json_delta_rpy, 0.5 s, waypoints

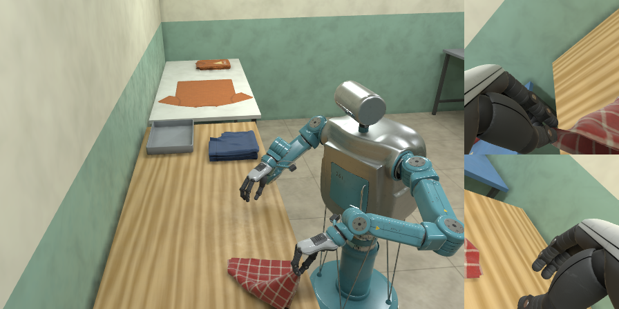R 570 -107 200, 31 3 -95, 95 8 31, 34, tips 15 22 125, 21 71 126, 4 71 126. L 662 263 182, 30 -9 -95, -91 28 -31, 0, tips 14 -40 124, 22 -53 126, 4 -52 126. Base. Camera 1282 874 1018, -48 -75 -46, -84 55 -2

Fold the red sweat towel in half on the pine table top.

{"right": {"position": {"x": -0.4, "y": 0.0, "z": 0.3}, "thumb": {"thumb_x": 0.0, "thumb_y": -0.2, "thumb_z": 0.0}, "index": {"index_x": 0.6, "index_y": 0.1, "index_z": -0.5}, "middle": {"middle_x": -0.1, "middle_y": -0.4, "middle_z": -0.2}}, "left": {"position": {"x": -4.7, "y": -5.6, "z": 0.1}, "rotation": {"roll": 0.0, "pitch": 0.0, "yaw": 2.4}, "thumb": {"thumb_x": 2.5, "thumb_y": -13.3, "thumb_z": -4.7}, "index": {"index_x": -2.7, "index_y": 11.5, "index_z": -4.6}, "middle": {"middle_x": 0.3, "middle_y": 5.4, "middle_z": -2.8}}, "base": {"forward": -6.2, "left": 31.5, "turn_left": -2.2}}
